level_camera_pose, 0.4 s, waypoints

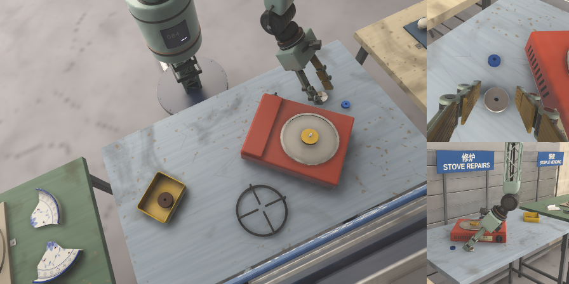R 289 906 569, 51 77 -37, -59 0 -81, 67. Camera 943, -13 91 39, 99 14 0
R572726392551577463441500419067

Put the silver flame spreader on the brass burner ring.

R572728393
